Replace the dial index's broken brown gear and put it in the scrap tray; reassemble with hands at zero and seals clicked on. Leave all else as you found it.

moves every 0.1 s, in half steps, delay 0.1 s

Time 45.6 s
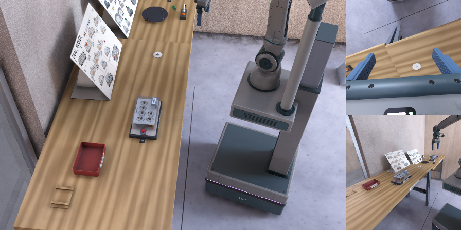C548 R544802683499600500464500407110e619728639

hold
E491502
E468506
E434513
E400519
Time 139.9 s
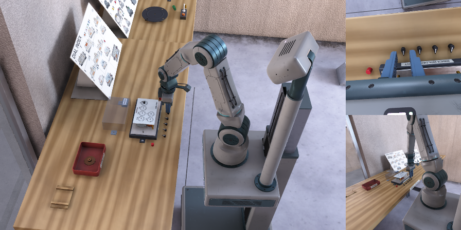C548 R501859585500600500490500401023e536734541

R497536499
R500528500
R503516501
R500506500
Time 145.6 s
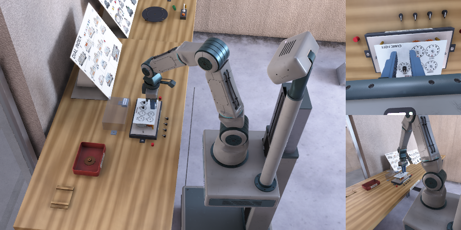C548 R490848576500600500490500400023e541732534

R565550494
R544550497
R521540497
R506520499
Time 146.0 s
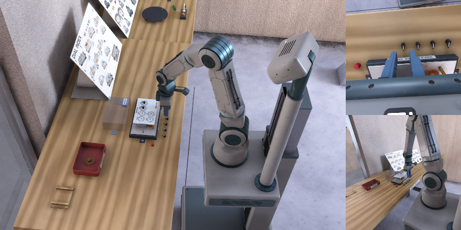C548 R500858576500600500490500400023e540732536

hold
R500500500
hold
R500510500
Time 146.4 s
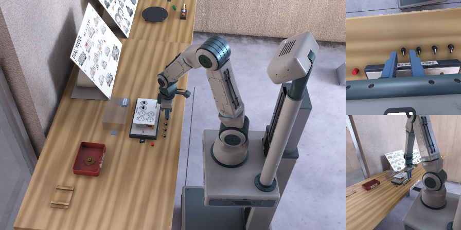C548 R500859576500600500490500400023e539732536

R497524499
R497534499
R498532501
R501522502
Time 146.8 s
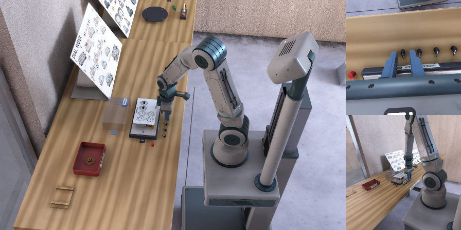C548 R500865576500600500490500400023e534735538

hold
R500502500
hold
hold
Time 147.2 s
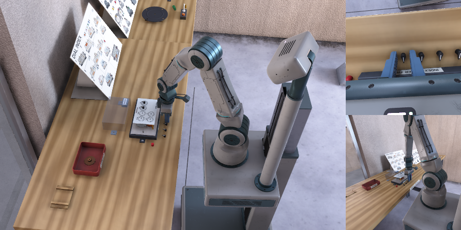C548 R500866576500600500490500400023e533735539

R500500500500502500477
hold
hold
hold
R498486501
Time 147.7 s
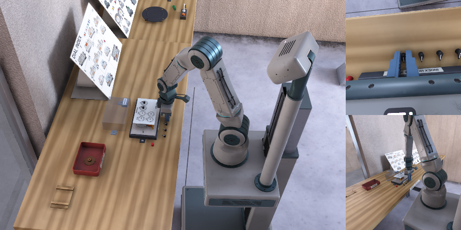C548 R500866576500600500489500401009e533735539

R496462500
R485436497
R468422492
R447422490
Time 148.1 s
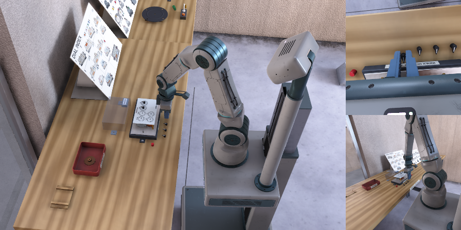C548 R498857575500600500489500401009e541732535

R430432488
R417448486500498500500
R409462484
R419486485
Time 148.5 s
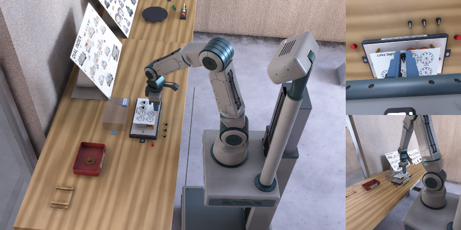C548 R483844572500600500490500400009e539732532

R439514488
R464528492
R486522499
R498510501
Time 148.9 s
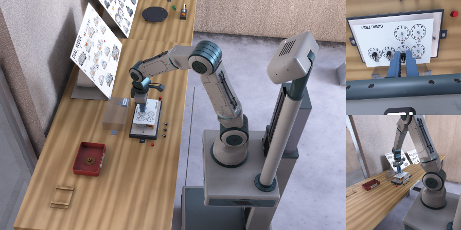C548 R472846570500600500490500400009e531735533

hold
hold
R500504500
R500508500
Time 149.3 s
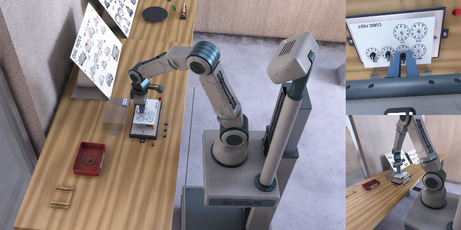C548 R472847570500600500490500400009e531735533

R499512498
R500514500
hold
R500504500
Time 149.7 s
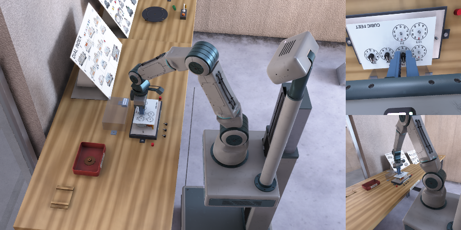C548 R472849570500600500490500400009e529736533

hold
hold
R500510500
R500520500
R500516500
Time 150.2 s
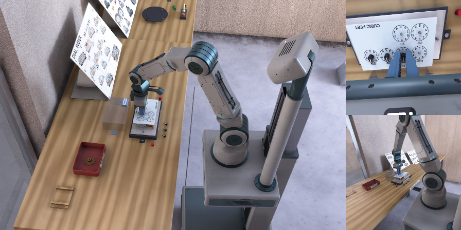C548 R472850570500600500490500400009e529736533

hold
R500504500
R500496500
hold
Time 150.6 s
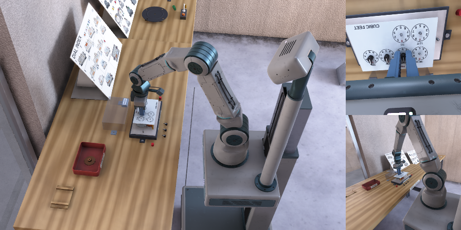C548 R472850570500600500490500400009e529736533

R500494500
hold
hold
R500494500500500500514
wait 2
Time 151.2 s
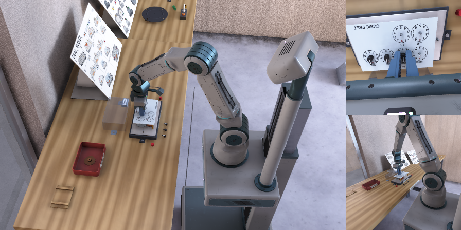C548 R471849570500600500490500400023e529736533

hold
R502490499
R506470499
R526464497
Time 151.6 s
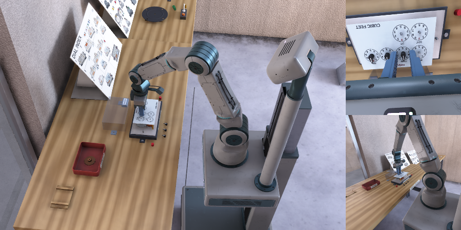C548 R472846570500600500490500400023e531735533

R557478492
R578500489
R586518490
R582536492
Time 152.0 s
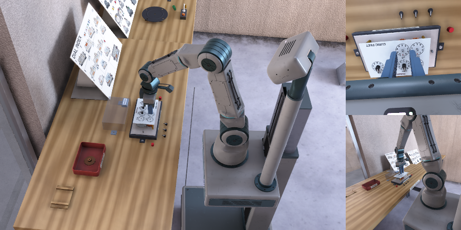C548 R486845569500600500490500400023e543731532

R575550491
R558556493
R534554495500502500500
R515542499
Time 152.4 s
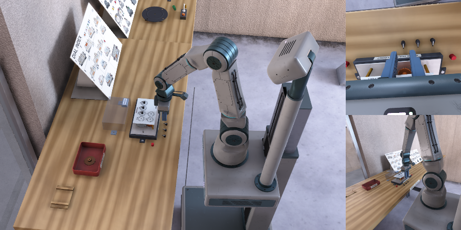C548 R498856567500600500490500401023e544731533

hold
R500504500
hold
hold
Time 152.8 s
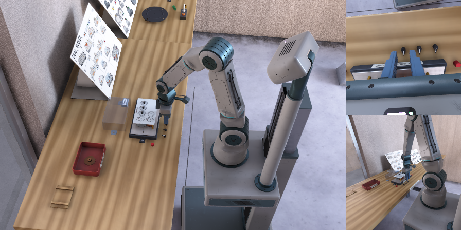C548 R499859567500600500489500401023e542731533

hold
R500516500
R500532500
R500538500
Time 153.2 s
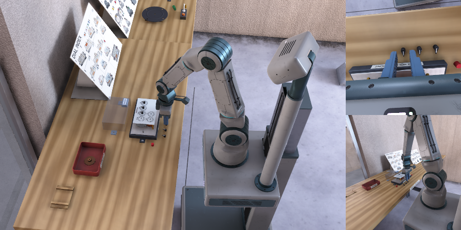C548 R499862567500600500489500401023e538732534

R500528500
R500516500
hold
hold
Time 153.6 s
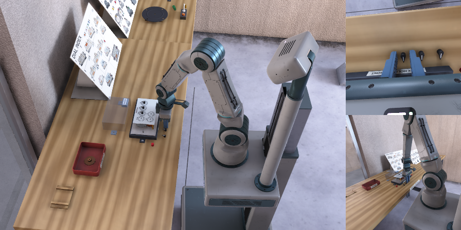C548 R499866567500600500489500401023e535734536

hold
R500500500500500500477
hold
hold
hold
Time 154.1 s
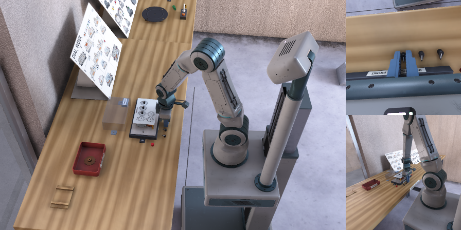C548 R499866567500600500489500401009e535734536

R498486501
R496460500
R485434501
R471418505
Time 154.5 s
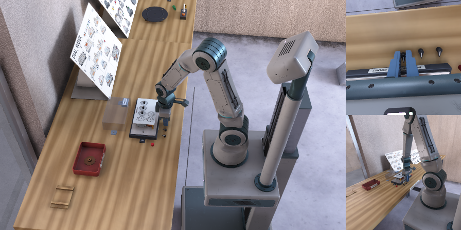C548 R497859567500600500489500401009e541732533

R452418508
R436424508
R434452509
R447490506
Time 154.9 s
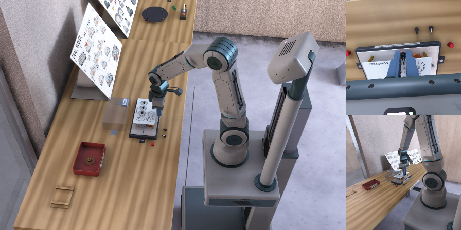C548 R487844569500600500489500401009e544731532

R466516505
R485518501e473508497
R496510502
hold
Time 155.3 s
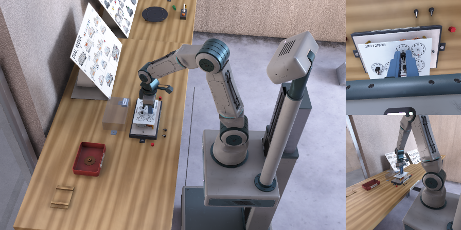C548 R481846569500600500489500401009e538732532

hold
hold
hold
R502504499
R501508497
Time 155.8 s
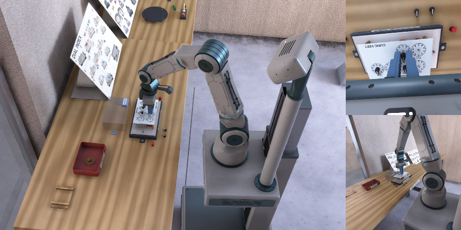C548 R481847569500600500489500401009e538732532

R499512498
R500514500
hold
hold
